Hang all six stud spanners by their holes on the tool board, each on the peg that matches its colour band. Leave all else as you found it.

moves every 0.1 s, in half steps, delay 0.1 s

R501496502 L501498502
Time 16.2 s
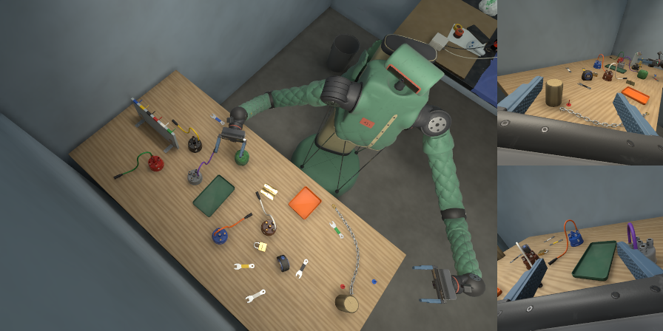C567 R502823394478507403403509523110e570898529 L693802250400507502503506600110e806867337

L501496502
R501490502e496492497 L501490502e495494498
R503482501e498484496 L503482501e495486498
R503474501e498476496 L504474503e495478498
R502468504e498472496 L504470503e496472497
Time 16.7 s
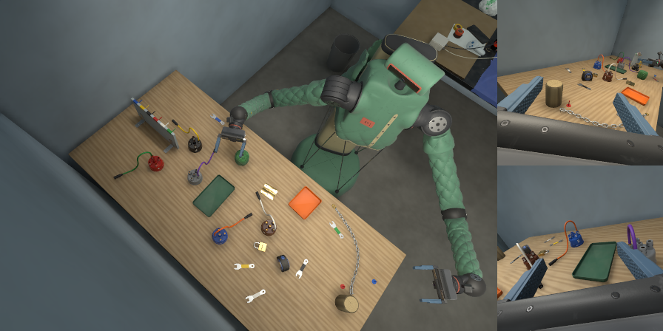C567 R502822394477507403403509523110e570897529 L693800250400507502503506600110e806865337

R502462504e496464497 L501462502e496464497
R501454502e494458497 L501454502e495458496
R503448501e491454496 L501450502e494456497
R501440502e487450493 L503442501e494452494
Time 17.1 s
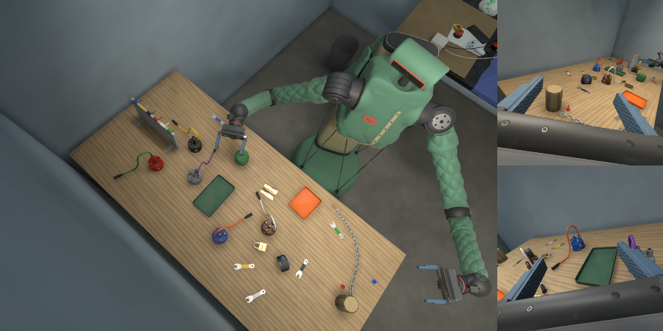C567 R502815394478507403403509523110e570890529 L693793250400507503503506600110e806858337

R501444502e491452496 L503444501e494452494
R501450502e493454495 L502450504e495454496
R503454501e495456496 L502454504e495458498
R503454501e495458496 L501454502e495458498
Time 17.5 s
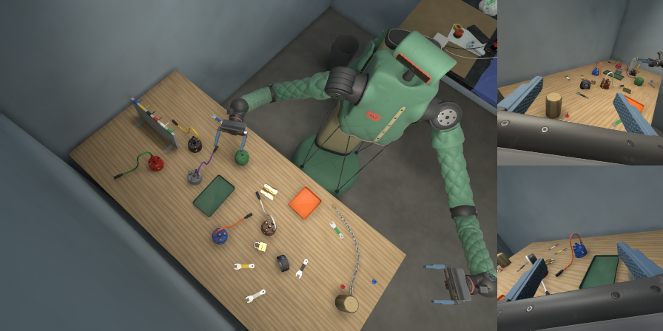C567 R502804394478507403403509523110e568880528 L693783250400507503503506600110e806848336

R503456501e498458496 L503456501e495458498
R501454502e498456496 L503456501e495458498
R502452504e496454497 L504454503e495458498
R502452504e496456497 L502454504e495458498
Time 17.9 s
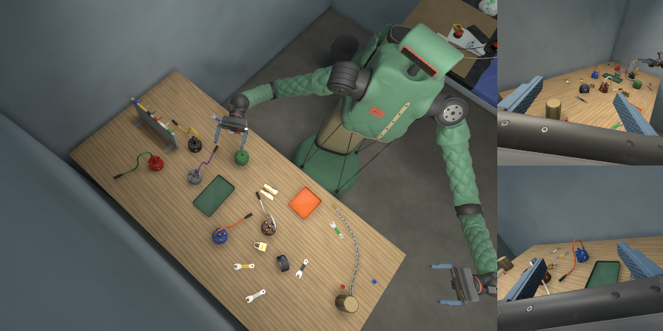C567 R502795394477507403403509523110e569871528 L693774250400507502503506600110e806839336

R501452502e495456496 L501452502e494456497
R501454502e495456496 L501454502e494456497
R503456501e496456497 L503454501e495458498
R504454503e495456496 L504454503e495458498
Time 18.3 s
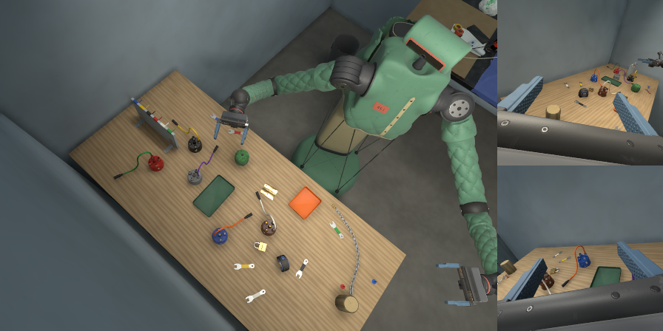C567 R502786394477507403403509523110e569862528 L693765250400507503503506600110e806830336

R503450501e495454496 L503450501e494454497
R501450502e493452495 L501450502e494454497
R501454502e495456496 L501454502e494458497
R502454504e495456496 L502454504e495458498
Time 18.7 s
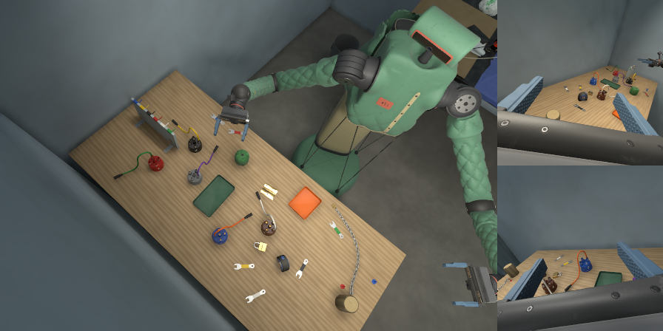C567 R502777394477507403403509523110e569853528 L693756250400507502503506600110e806821336

R504454503e497456495 L504456503e495458498
R504452503e495454496 L504454503e495456498
R503448501e493452495 L503450501e494454497
R501452502e495454496 L501452502e494456497
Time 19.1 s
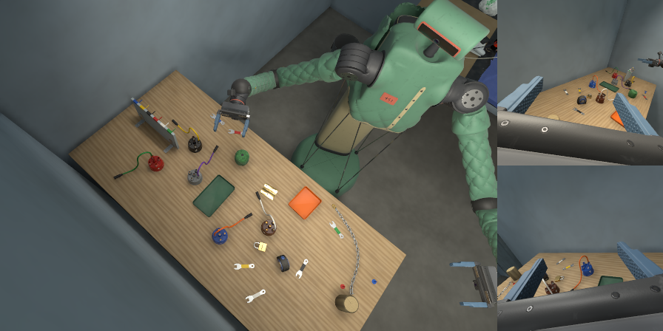C567 R502768394478507403403509523110e569844528 L693747250400507503503506600110e806812336

R501452502e495454496 L501452502e494454497
R501452502e495454496 L502452504e494454497
R501450502e494454497 L504450503e494454497
R502452504e495454496 L504454503e494456497
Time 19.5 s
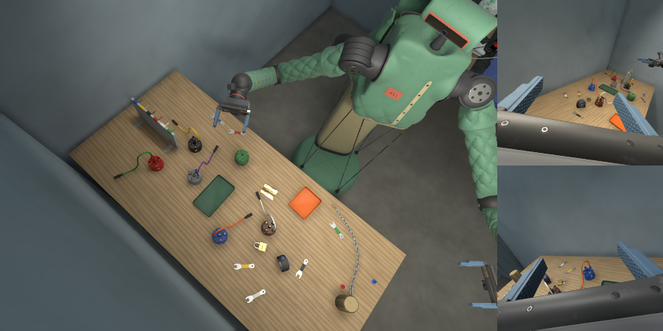C567 R502759394477507403403509523110e569835528 L693737250400507503503506600110e806803336

R504450503e494454497 L503452501e494454497
R504452503e495456496 L503452501e494456497
R503454501e494456494 L504452503e494456497
R501454502e495456496 L502454504e494458497
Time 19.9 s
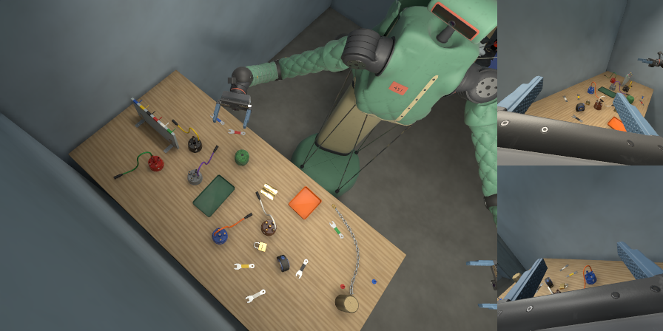C567 R502749394477507403403509523110e569825528 L693728250400507502503506600110e806793336

R501454502e494454494 L502454504e494456497
R502452504e495454496 L501452502e494456497
R504452503e494454494 L503452501e494456497
R504454503e495454496 L503454501e494456497
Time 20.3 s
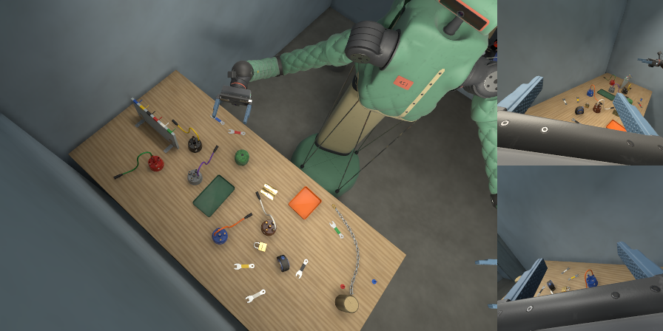C567 R502740394478507403403509523110e569816528 L693719250400507502503506600110e806784336

R501460502e498458496 L504462503e493460499
R501468502e503462496 L502468504e494466501
R504474503e500472496 L502476504e493476499
R504484503e495484496 L504484503e494486497
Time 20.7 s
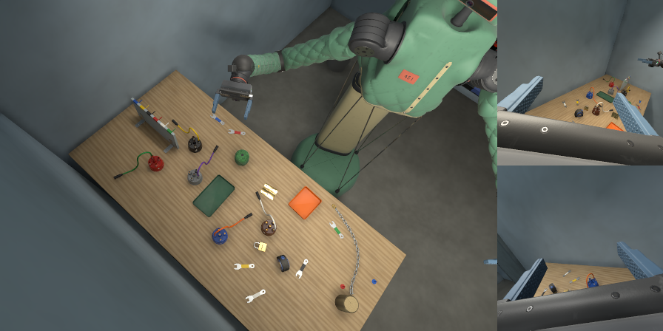C567 R502733394477507403403509523110e570808529 L693711250400507502503506600110e806776337

L503490501
R501494502
hold
hold
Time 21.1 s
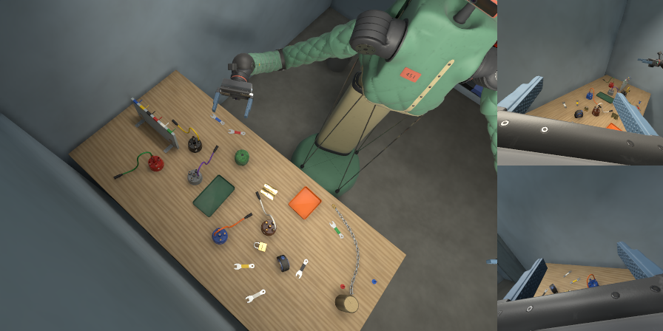C567 R502731394477507403403509523110e570806529 L693710250400507503503506600110e806774337

hold
R511504487500500500460
R519516467500500500460
R531528447500498500460
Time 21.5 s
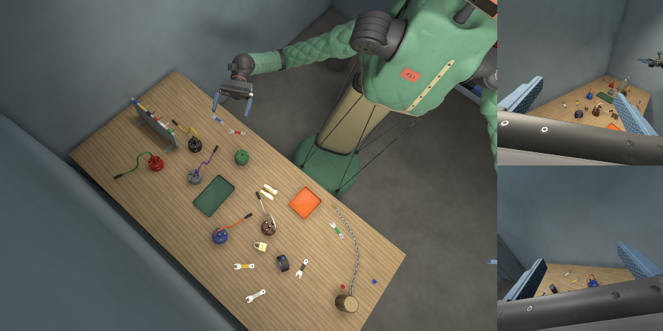C567 R502732393477507403403509523105e570806528 L693710250400507502503506600110e806774337

R540538435503498501460
R555550425507494501469
R568560419512490498500
R574566418521486498500
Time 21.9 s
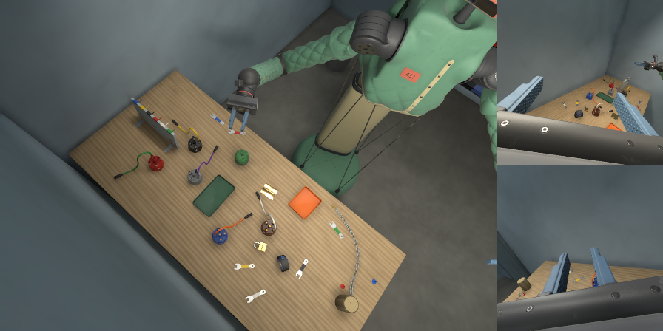C567 R510740380479509403403508521033e571810522 L693710250400507503503506600110e806774337

R577568418529482498500
R579572419533480498500
R582576420535480497500
R581574423536482499500
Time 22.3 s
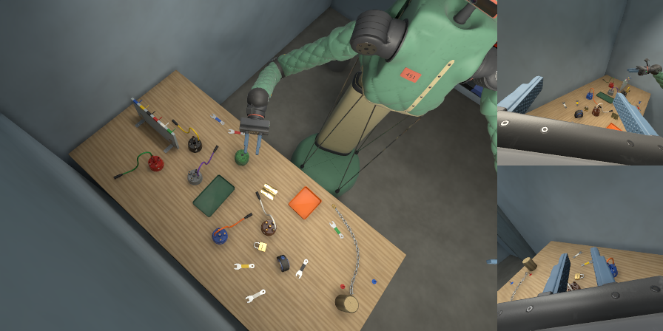C567 R525755362491527404401507512033e564808516 L693710250400507502503506600110e806774337

R584572424534482500500
R588568428530480502500
R592568430526480502500
R595566436520480503500
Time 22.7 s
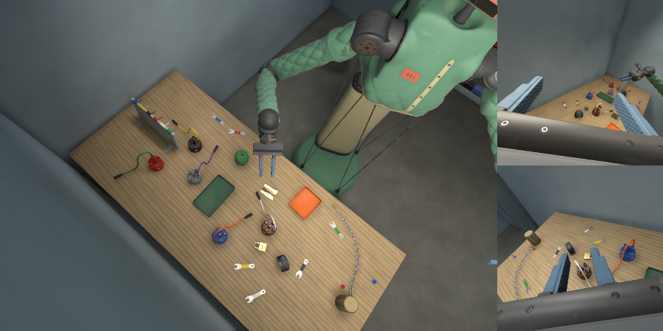C567 R542770346502548412400505500033e553805504 L693710250400507503503506600110e806774337

R600564437515480503500
R605562442511478503500
R608558447506480503500
R611554452503480501500
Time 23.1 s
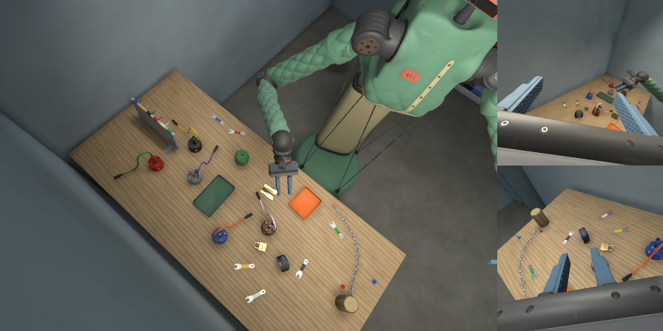C567 R562784333513558420401504487033e551806491 L693710250400507503503506600110e806774337

R614552455500480500500
R618552462498480501500
R619550468499480503500
R618550471501480502500
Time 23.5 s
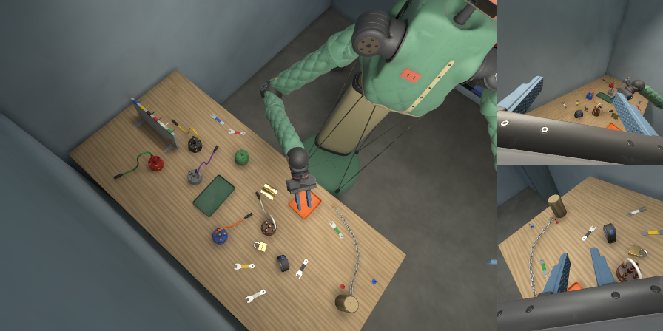C567 R585796323523559423404502473033e558812481 L693710250400507503503506600110e806774337

R619552473504480503500e548530445
R619558477506480503500
R616562479507480505500
R607570484510480506500
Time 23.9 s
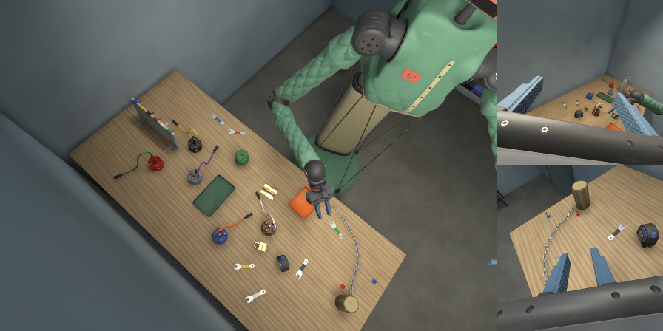C567 R610807317532562428408501460033e567818472 L693710250400507503503506600110e806774337

R601578489510482506500
R587590497511484508500
R572600503510486506500
R548592501506490503500e532516488
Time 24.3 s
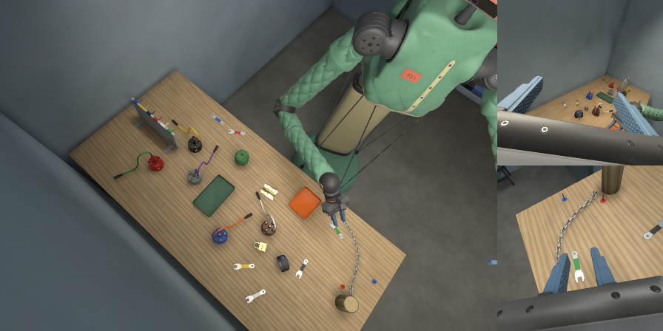C567 R631824314537568437414500449033e574822464 L693710250400507503503506600110e806774337

R534582500504494503500e532514492
R517562498
R508544498
R503524501
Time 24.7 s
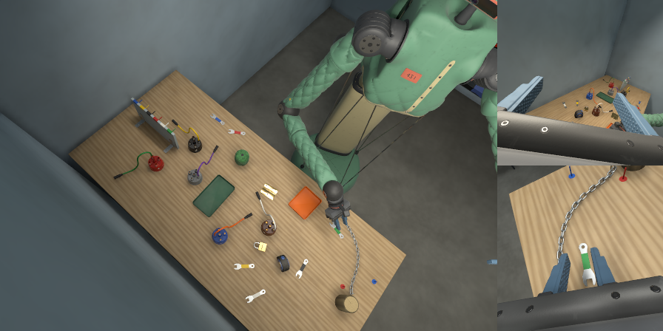C567 R639842313539571441417500445033e580824464 L693710250400507503503506600110e806774337

hold
hold
hold
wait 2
R497494504
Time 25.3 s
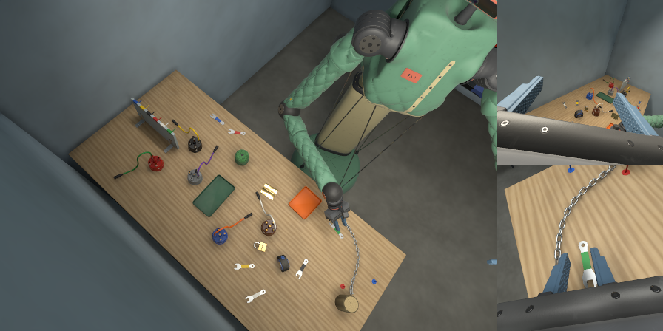C567 R640845313539571441417500445033e581825464 L693710250400507503503506600110e806774337

hold
hold
hold
R500516496
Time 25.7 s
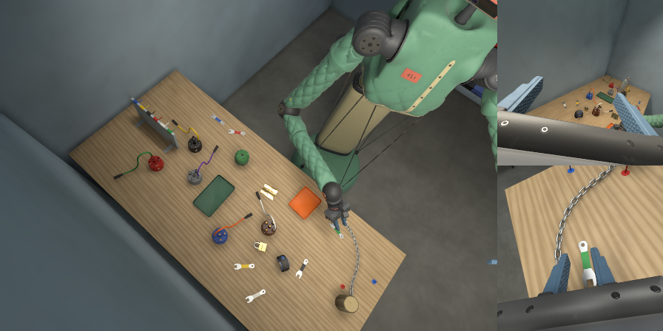C567 R639845313539571441417500445033e581825465 L693710250400507503503506600110e806774337

R502534487499498498500
R504542486
R502540487
R504534491
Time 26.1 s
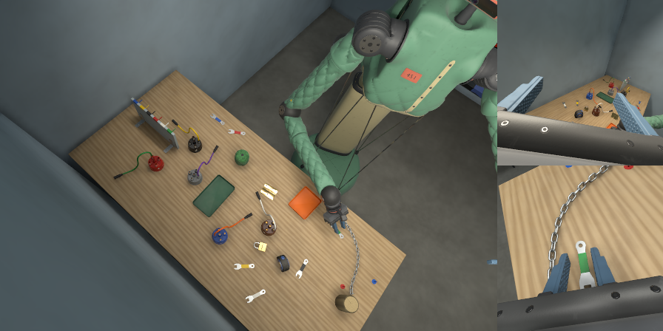C567 R640851310540571442417500444033e582825463 L693710250400507503503506600110e806774337

R505524493
R504518495
R502512499
hold
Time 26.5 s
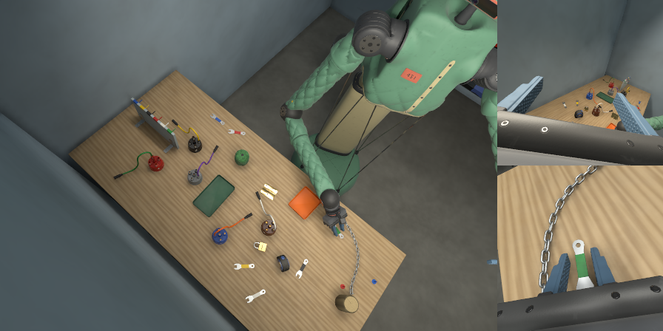C567 R641857308540571442417500444033e583826462 L693710250400507503503506600110e806774337

hold
R501504502
R501504502500500500467
hold
hold
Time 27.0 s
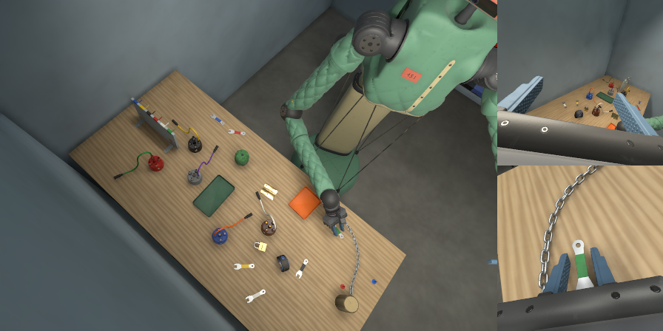C567 R641857308540570441417500444033e583826462 L693710250400507503503506600110e806774337

hold
hold
hold
hold
hold
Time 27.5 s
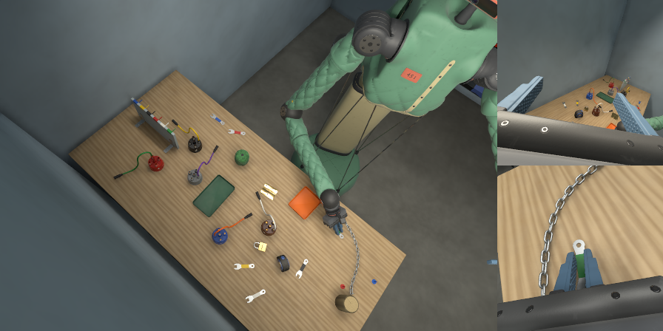C567 R641857308540570441417500444013e584826462 L693710250400507503503506600110e806774337

R498480501
R498452501
R498418501
R496398505e488492473
R492378506e486490469
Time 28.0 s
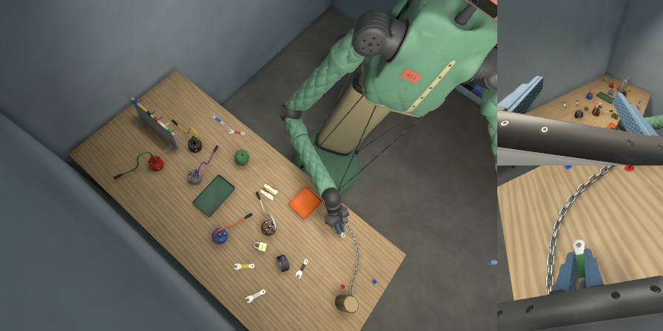C567 R641849308540571441417500444013e582825461 L693710250400507503503506600110e806774337

R489366508e481488465
R481360515497502499500
R468366521496502500500
R443384537493504499500
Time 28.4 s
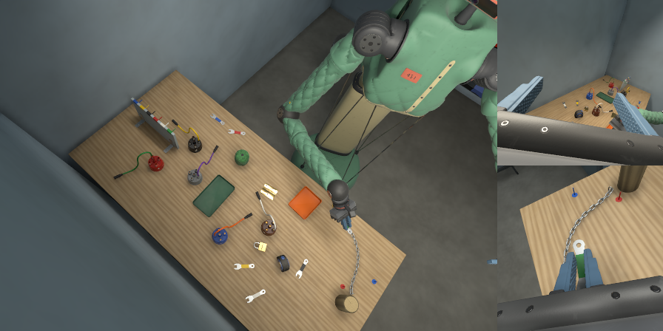C567 R639823310539570441417500445013e578823457 L693710250400507503503506600110e806774337

R420404554491504500500
R402426568491504500500e434470563
R396444573491504500500
R391458576490506503500
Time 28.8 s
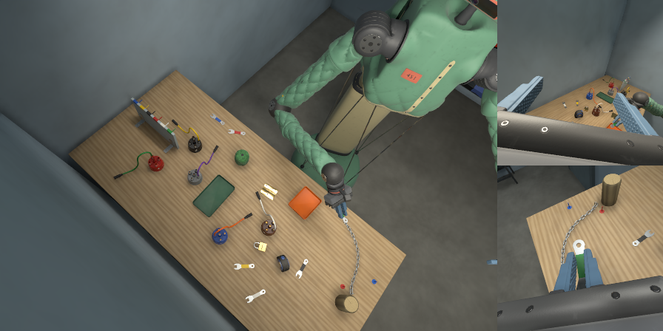C567 R624802320537567436415496447013e565817464 L693710250400507503503506600110e806774337

R388468578491506505500
R383476578491508505500e440448609
R385480577493508504500e451446612
R384484580493508504500
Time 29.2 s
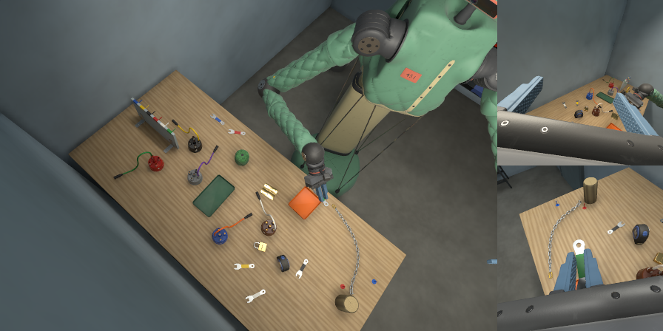C567 R601795335533564430413491451013e551807487 L693709250400507502503506600110e806774337

R384486580494510506500
R384490580495512507500
R382490581495512507500
R384492580495512507500
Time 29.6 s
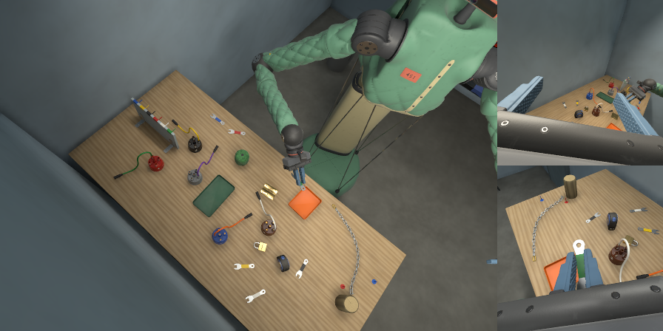C567 R577793351526562426411486458013e544793513 L693710250400507503503506600110e806774337

R384494580497514506500e512456595
R384494580496514505500
R386496579494516506500
R382496581492518506500
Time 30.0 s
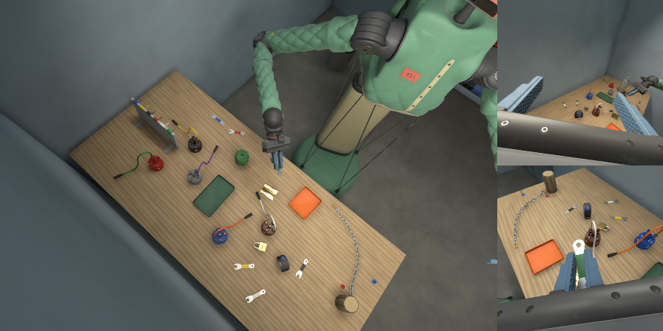C567 R553791368517560422408481466013e546782535 L693709250400507502503506600110e806774337

R382498581491518505500
R384496580488518502500
R381498579485520501500
R383498578483520502500
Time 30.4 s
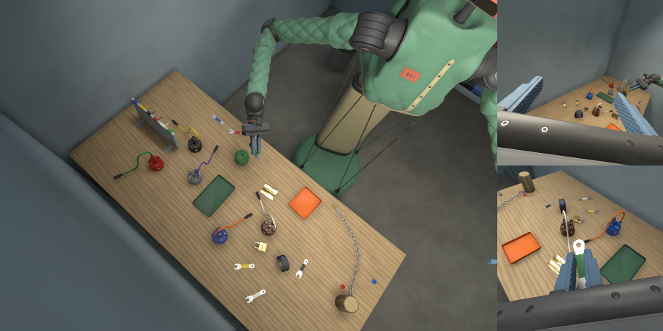C567 R529791384506555417405477478013e557779551 L693709250400507502503506600110e806774337

R383498578480522501500
R383498578473522501500
R382498581470524500500
R384498580466524500500
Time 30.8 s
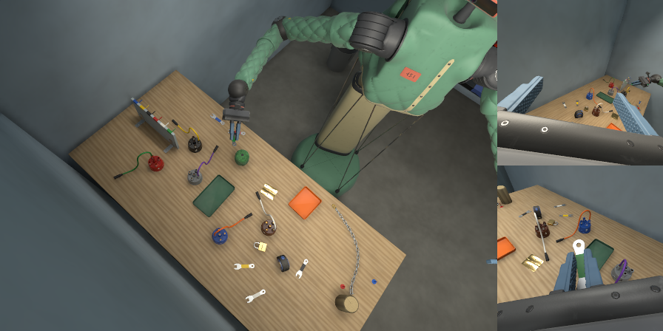C567 R505790400493542410403474495013e570783559 L693709250400507502503506600110e806774337

R388500578465524498500
R386504579460524494500
R387506576460524492500
R387514576456522490500
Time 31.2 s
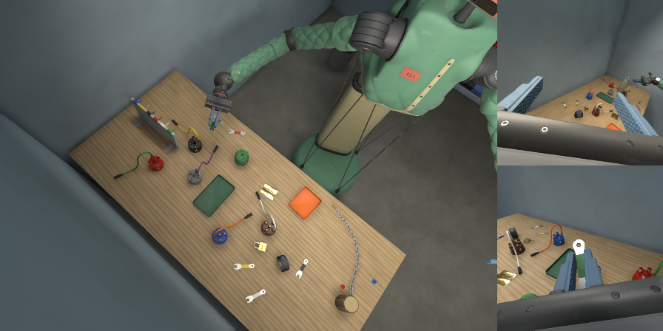C567 R481791416478520404404478517013e585798553 L693709250400507502503506600110e806774337

R391522576456520490500
R396540573457518491500
R406558566461518496500
R435586544470516500500
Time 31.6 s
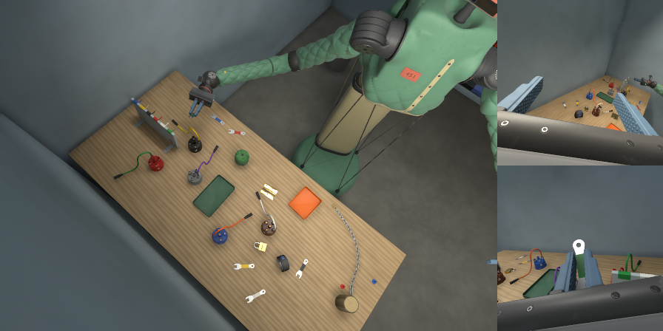C567 R458796432465493406407493535013e592815531 L693710250400507503503506600110e806774337

R456608524478514501500
R470602498487510500500
R473584483494506501500
R474560477498502501500
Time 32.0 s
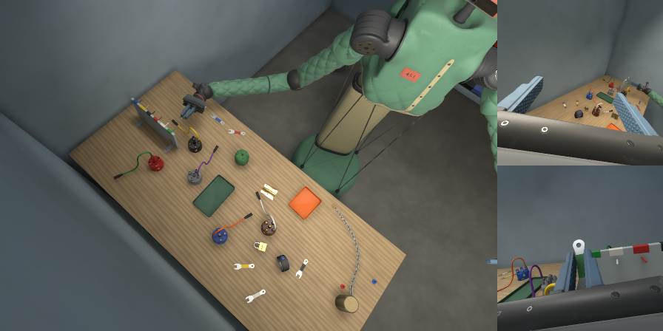C567 R446816438457477413410499544013e594824510 L693710250400507503503506600110e806774337

R479540477
R488516486
hold
hold
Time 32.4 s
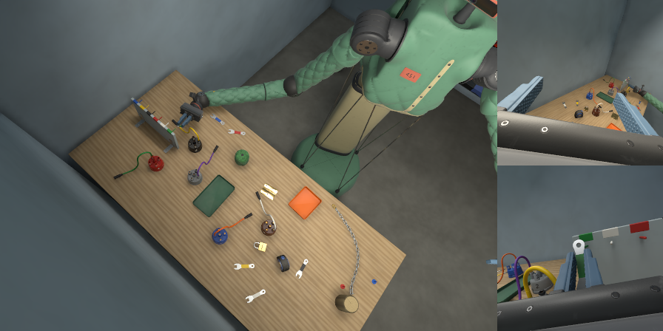C567 R442826434456476413411499545013e589825502 L693710250400507503503506600110e806774337

hold
hold
hold
R504496500
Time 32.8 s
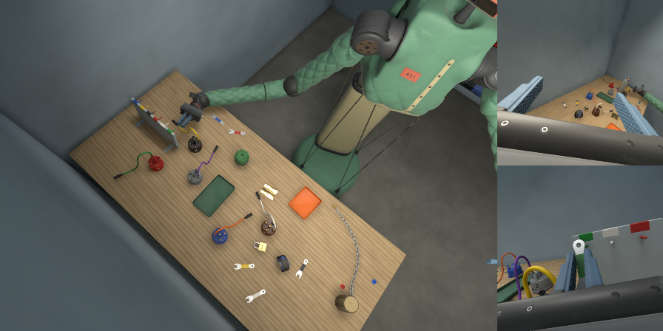C567 R442826434456476413411499545013e589825502 L693709250400507502503506600110e806774337

hold
hold
hold
R495500498
R486506496 L504498503
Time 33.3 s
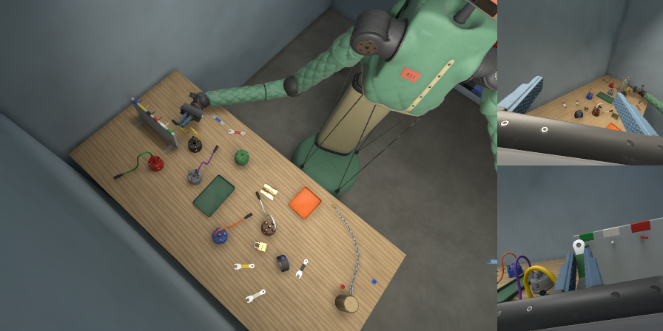C567 R442826433456476413411499545013e590825502 L693709250400507503503506600110e806774337

R484506491
R486504487
R486498482
R486498482
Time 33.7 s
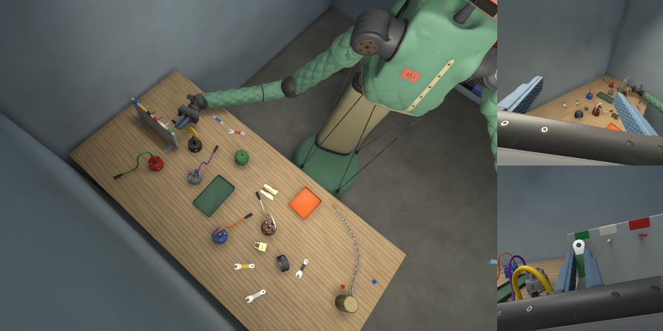C567 R438827431456476413411499545013e586824500 L693710250400507503503506600110e806774337

R488498486
R492498489
R497498495
hold
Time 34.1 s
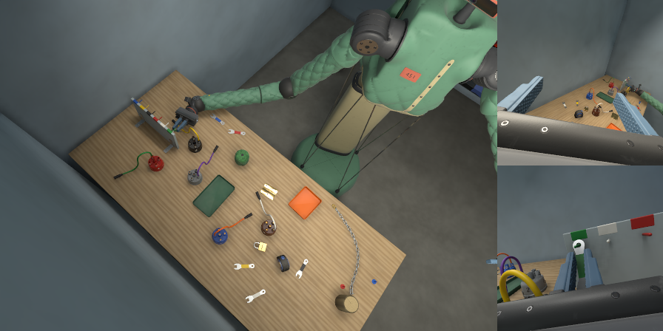C567 R436828428456476413411499545013e583824497 L693710250400507503503506600110e806774337

hold
hold
R503496501500500500520
hold
hold
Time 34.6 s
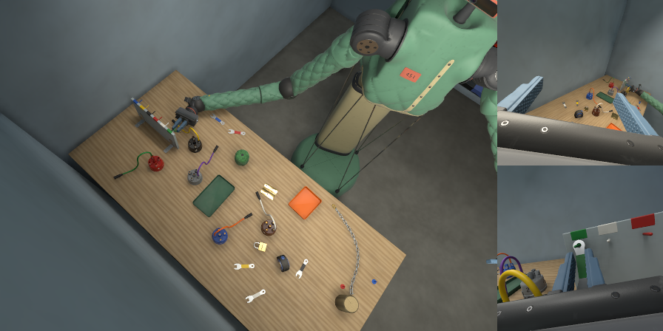C567 R436828428456476413411499545028e583824497 L693710250400507502503506600110e806774337

R501496502
hold
Re489490526
Re483482550
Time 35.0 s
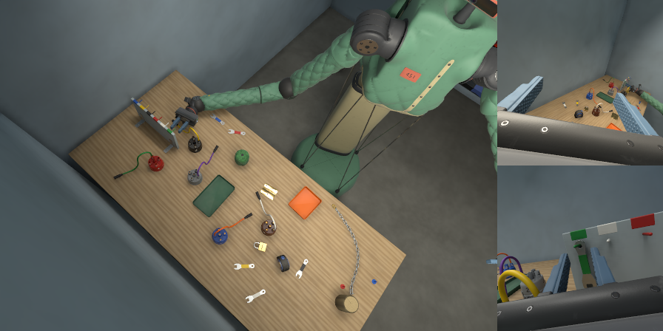C567 R436828428456476413411500545033e583824497 L693710250400507503503506600110e806774337

Re479476559
Re478476552
R503496501e477474551
Re474472550
